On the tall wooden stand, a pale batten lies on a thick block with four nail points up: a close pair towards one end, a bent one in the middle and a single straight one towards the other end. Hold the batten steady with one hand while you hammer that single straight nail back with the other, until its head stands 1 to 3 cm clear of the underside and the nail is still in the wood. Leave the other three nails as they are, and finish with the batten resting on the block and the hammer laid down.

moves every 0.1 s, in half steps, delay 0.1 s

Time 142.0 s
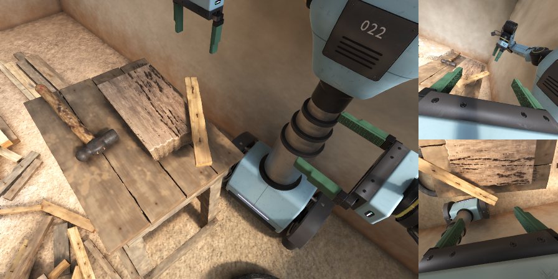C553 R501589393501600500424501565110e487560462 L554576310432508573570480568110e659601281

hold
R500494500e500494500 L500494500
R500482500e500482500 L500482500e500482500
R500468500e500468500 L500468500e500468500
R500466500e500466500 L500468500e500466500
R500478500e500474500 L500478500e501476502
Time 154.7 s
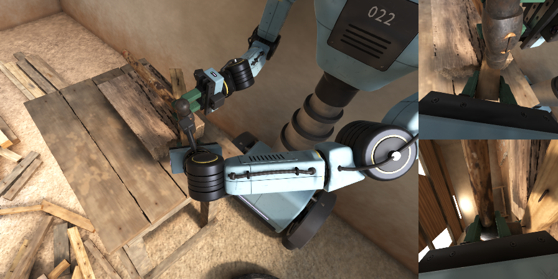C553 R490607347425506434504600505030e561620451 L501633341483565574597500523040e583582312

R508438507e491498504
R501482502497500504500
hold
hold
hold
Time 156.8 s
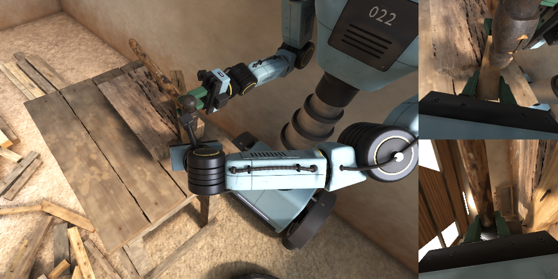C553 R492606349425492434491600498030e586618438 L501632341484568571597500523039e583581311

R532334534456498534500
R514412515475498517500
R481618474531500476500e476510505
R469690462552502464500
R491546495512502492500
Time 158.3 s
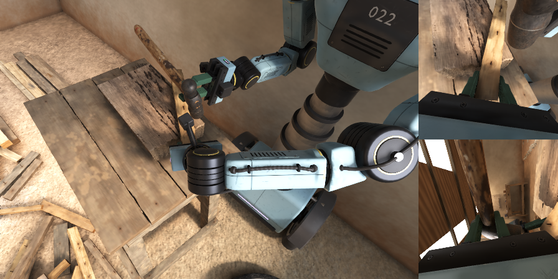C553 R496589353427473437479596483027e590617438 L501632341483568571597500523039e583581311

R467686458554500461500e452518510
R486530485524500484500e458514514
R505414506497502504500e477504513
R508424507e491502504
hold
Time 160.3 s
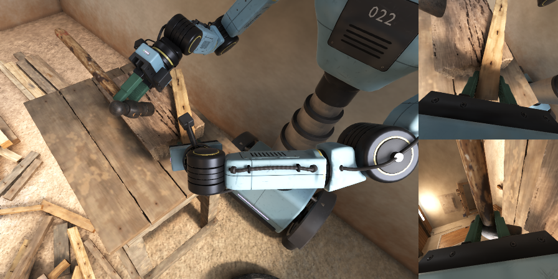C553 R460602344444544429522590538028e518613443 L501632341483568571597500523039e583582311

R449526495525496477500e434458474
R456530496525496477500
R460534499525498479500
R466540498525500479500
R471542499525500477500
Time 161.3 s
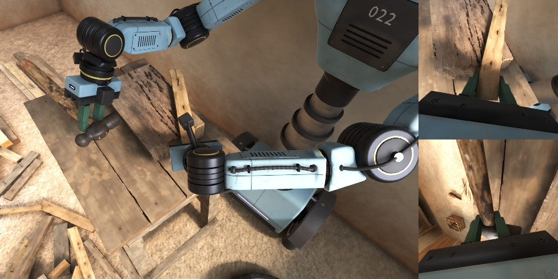C553 R439625342478590462550544575028e494596421 L501632341483568571597500523039e583581311

R487544502522502481500
R493540503519502484500
R497538504516504488500
R501534502513504490500
R504524503510502493500
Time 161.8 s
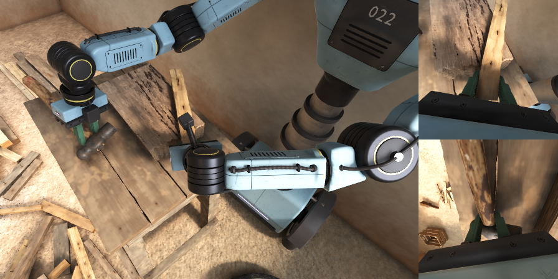C553 R435638342494598481557519580028e491589406 L501632341483568571597500523039e583581311

R505518502509500496500
hold
hold
R499498498500500500500
hold
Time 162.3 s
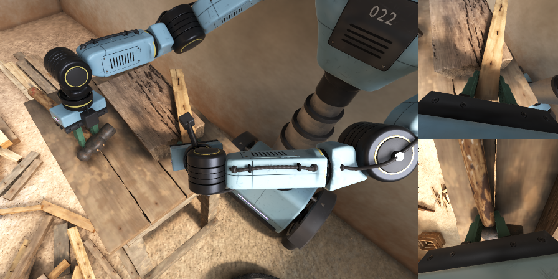C553 R435639342495599485558515580028e491588403 L501632341483568571597500523039e583581311

hold
R501498502
hold
R500496500500500500500
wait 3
R500500500500500500529
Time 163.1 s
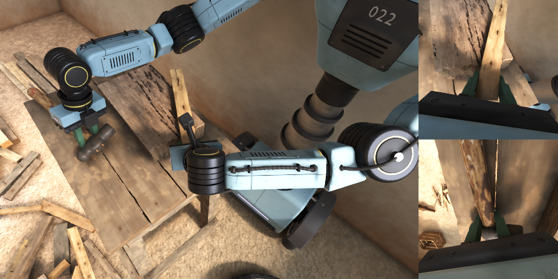C553 R434640342495599484558516580028e491588403 L501632341483568571597500523039e583581311

hold
hold
hold
hold
hold
R503498501504500498524
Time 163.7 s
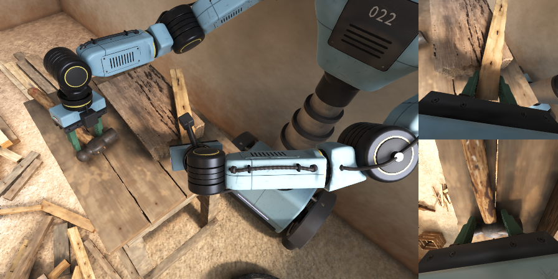C553 R434639341495599484558516580057e491588403 L501632341483568571597500523039e583581311

R504482505511502495500
R506466504515506495500
R507460501518508496500
R506462499519510498500
R504466498516508497500
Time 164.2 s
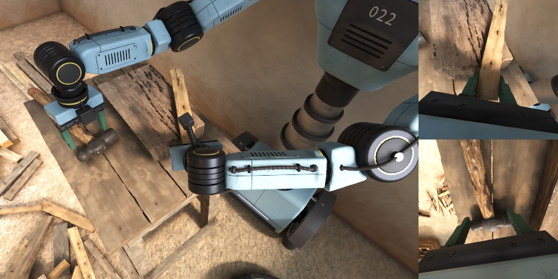C553 R435634342498600494561506579081e489584398 L501632341483568571597500523039e583581311

R502476499513506498500
R501488497506504499500
hold
hold
hold
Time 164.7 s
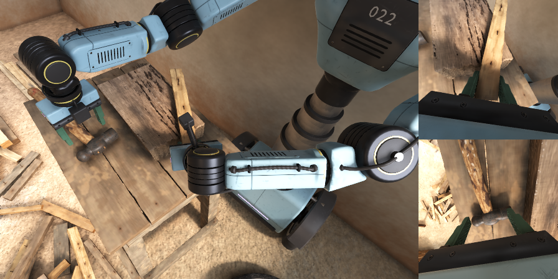C553 R436628342499600504565498576081e489579393 L501632341483568571597500523039e583581311

R494524505504494503476
R489546510506490504500
R494554505504490503500
R500548500502494504500
R505540497
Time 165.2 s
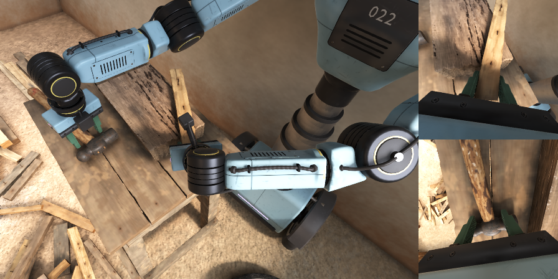C553 R435638343497600506561497580057e490579392 L501632341483568571597500523039e583581311

R506528495
R505516496
R505508496500500500460
R503506496499500498460
R504506498499500498460
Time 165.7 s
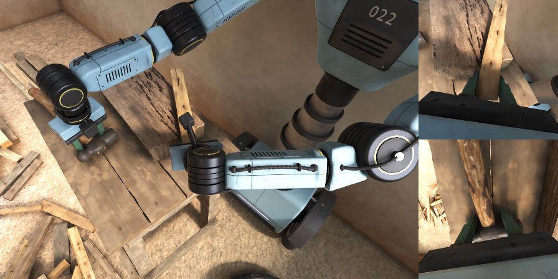C553 R435642342495600507560498580047e491581390 L501632341483568571597500523039e583581311

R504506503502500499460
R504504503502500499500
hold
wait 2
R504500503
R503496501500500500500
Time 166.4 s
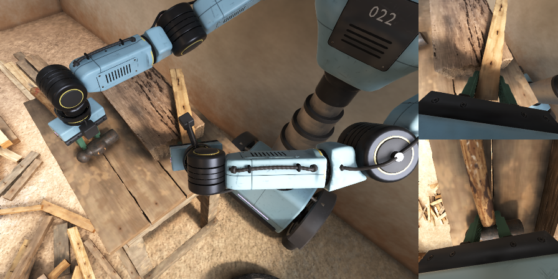C553 R435642342495600506560498580030e491581390 L501632341483568571597500523039e583581311

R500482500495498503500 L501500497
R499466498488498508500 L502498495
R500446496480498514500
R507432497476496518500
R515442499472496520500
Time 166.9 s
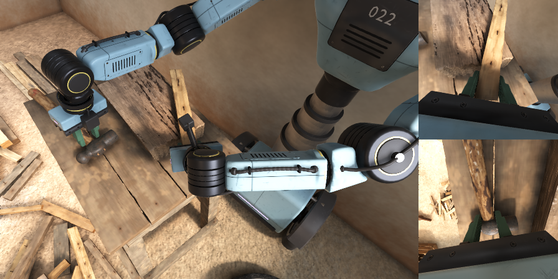C553 R436634341487599495558512580031e491586399 L501632340483568571597500523039e583581311

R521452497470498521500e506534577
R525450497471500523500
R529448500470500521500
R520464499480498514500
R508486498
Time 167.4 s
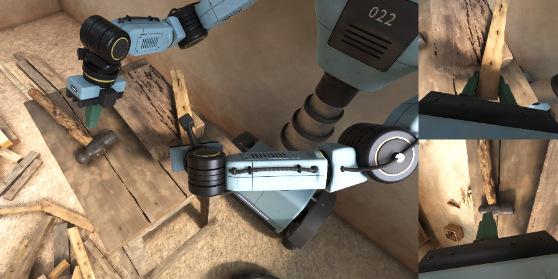C553 R442620342469590469552544573000e493595419 L501632340483568571597500523039e583581311

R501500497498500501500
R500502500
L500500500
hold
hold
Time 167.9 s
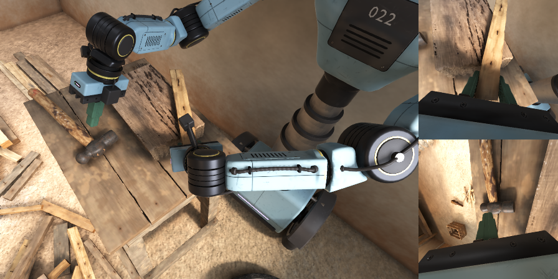C553 R442619341468589467551545573000e494596421 L501632340483568571597500523039e583581311

R496506500508500494540 L500500500500500500500
R490514498517502485540
R488520497522502481540
R486520498525502477540
R487520500525502477537
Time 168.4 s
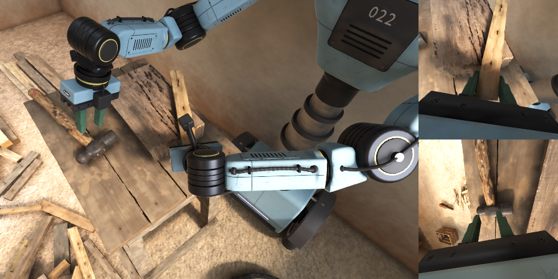C553 R440622341478595480556530577042e492593414 L501632340483569571597500523039e583581311

R488518499525502479500
R488516499523502483500
R490512498519502484500
R491512500515500486500
R494508501511500490500
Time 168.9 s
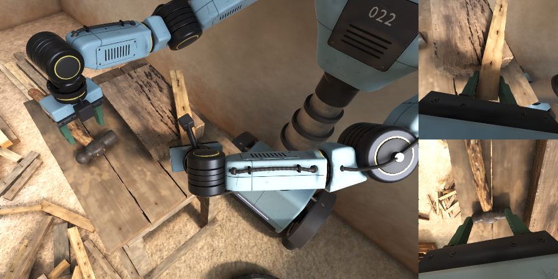C553 R437627340496600500560502580072e489582397 L501632340483569571597500523039e583581311

R498504501506500495500
hold
hold
hold
R492526506503500505484
R486550509507500510500
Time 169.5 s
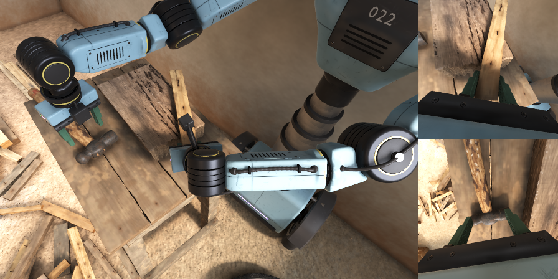C553 R436627340499600504560497580072e489577392 L501632340483568571597500523039e583581311

R491558504506500508500
R499550498503500505500
R504540498502500504500
R507530497
R505516496
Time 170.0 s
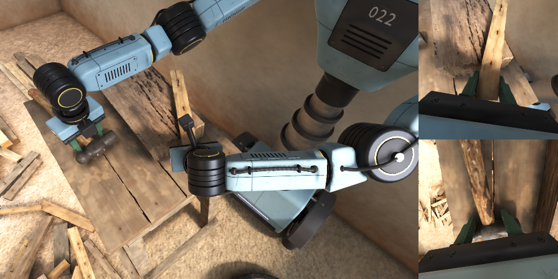C553 R435640341493599508560497580056e491580390 L501632340483568571597500523039e583581311

hold
R501506497500500500460
R503506496500500500460
R504506498499500498460
R504504503501500497465
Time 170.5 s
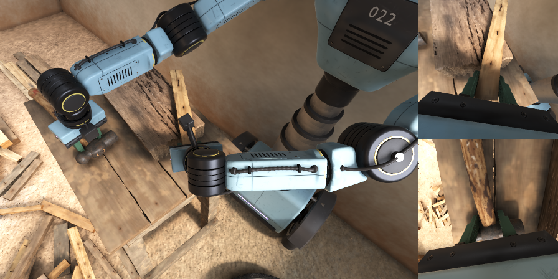C553 R435642340492599508560499580035e492581389 L501632340483568571597500523039e583581311

hold
hold
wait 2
R503500505
R502492504
R501480502495498503500
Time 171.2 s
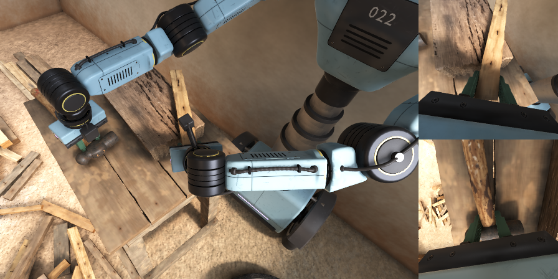C553 R435642340492599508560498580030e492581389 L501632340483568571597500523039e583581311

R498464496488498508500
R501448497481496516500
R506436495474496519500
R517434499472498520500e497532581
R521438499470498521500
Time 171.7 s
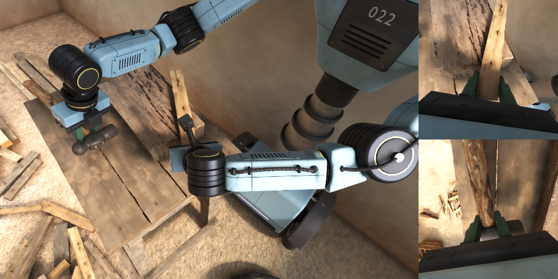C553 R436631340481598491557519580030e491588403 L501632340483568571597500523039e583581311

R526442499470498521500
R528442498470498521500
R530442499470498521500
R530444499470498521500
R533448500470498521500
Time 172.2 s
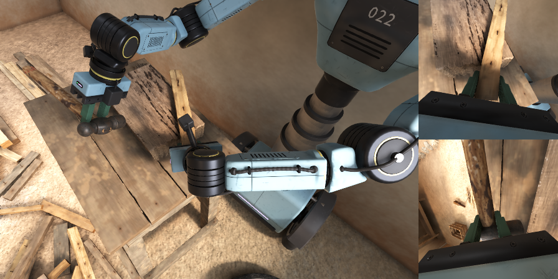C553 R444616340463586465550551570030e493596422 L501632340483568571597500523039e583582311

R538452502470498521500
R543458502471500523500
R546462503471502523500
R553468504471502523500
R558474506471502523500
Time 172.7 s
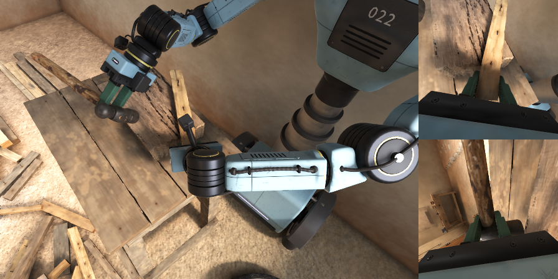C553 R455606341447564444537577552030e501603435 L501632340483568571597500523039e583582311

R563482506471502523500
R563484507471504523500e574538540
R569490509471504523500e590540535
R573494509471504523500e605542530
R574496511473506522500e618540524
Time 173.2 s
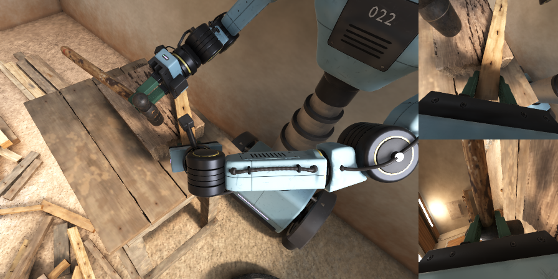C553 R472602344434534433521594527030e521613446 L501632340483568571597500523039e583581311

R572494512473506522500e628532517
R564494509475504521500e626522509
R559496507478504519500e621512502
R547494506483504515500e605504497
R538496506488502512500
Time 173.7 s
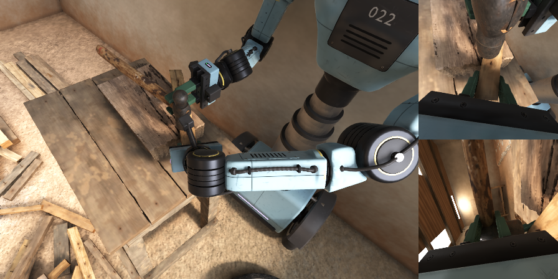C553 R489601347426505433504600503030e554621450 L501632340483568571597500523039e583581311

R521498503494500507500
hold
hold
hold
R500496500498500501500
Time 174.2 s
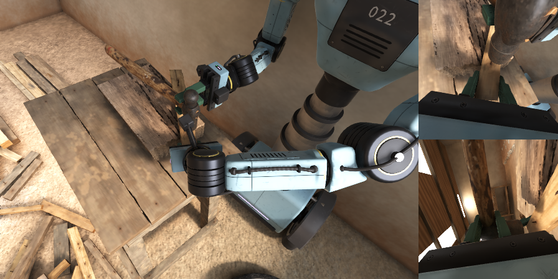C553 R492601348425500433500600500030e566621449 L501632340483568571597500523039e583581311

R508450512484500512500 L500500500497500499500
R521368534460500532500 L500498500495500498500
R514434524480500518500e553494490 L503498501495500498500
R481638478537502476500e444504522
R468682466548500466500e421508520 L498502501500500500500
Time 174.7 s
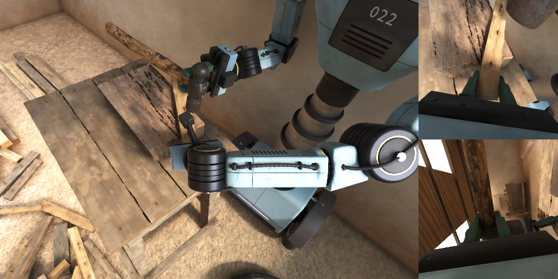C553 R495591351426485434490599489030e576619447 L501632340484571569597500523039e583581310

R492530497509500496500e486500507
R523398525476500520500e544492499 L502500499
R531328532455498535500e579492471
R510436511482500513500e533498486
R476640469536502474500e435508518
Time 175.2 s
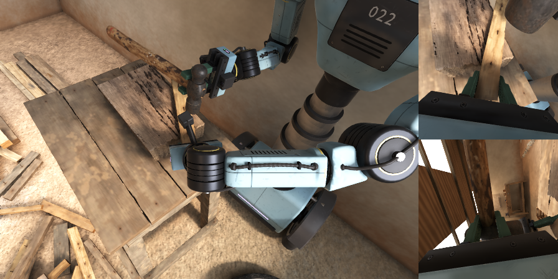C553 R495585353427478435485597483030e576619447 L501632340484571569597500523039e583581310

R467676463551502462500
R485510492519500489500
R508418507499498503500e451500512
R507432506e478500504
Re497500499
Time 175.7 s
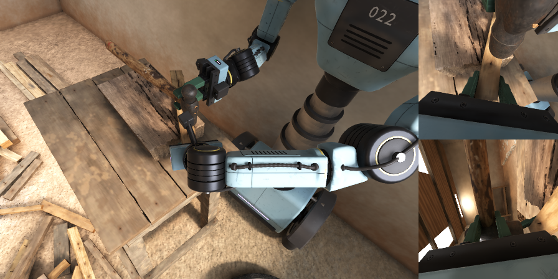C553 R492597348426502433500600503030e560621450 L501632340484571569597500523039e583581310

hold
hold
hold
R515440517476500520500e556496496
R530384535455500539500e624492472
R515490513485500516500e575492486
